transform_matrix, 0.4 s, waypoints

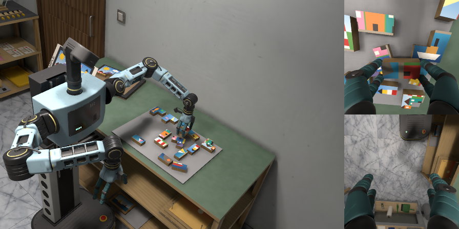R 461 -191 291, 0 0 -100, 0 100 0, 112, tips 19 -66 131, 19 66 131, -19 66 131, -19 -66 131. L 366 561 78, 1 1 -100, -5 100 1, 74, tips 19 44 131, 19 -46 131, -19 -46 131, -19 44 131. Base. Camera 1007 -818 1301, -38 71 -59, 81 56 15
right matrix: -1.000 0.000 -0.003 0.461 0.000 1.000 0.000 -0.191 0.003 0.000 -1.000 0.291; gripper: 0.112; thumb: 0.019 -0.066 0.131; index: 0.019 0.066 0.131; middle: -0.019 0.066 0.131; ring: -0.019 -0.066 0.131
left matrix: -0.999 -0.047 0.012 0.366 -0.047 0.999 0.007 0.561 -0.013 0.007 -1.000 0.078; gripper: 0.074; thumb: 0.019 0.044 0.131; index: 0.019 -0.046 0.131; middle: -0.019 -0.046 0.131; ring: -0.019 0.044 0.131
base: 0.000 0.000 0.000

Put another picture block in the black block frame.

right matrix: -1.000 0.000 -0.003 0.461 0.000 1.000 -0.002 -0.191 0.003 -0.002 -1.000 0.290
left matrix: -0.989 -0.148 0.005 0.197 -0.148 0.989 -0.005 0.617 -0.004 -0.006 -1.000 0.076; gripper: 0.059; thumb: 0.019 0.033 0.131; index: 0.019 -0.030 0.131; middle: -0.019 -0.030 0.131; ring: -0.019 0.029 0.131
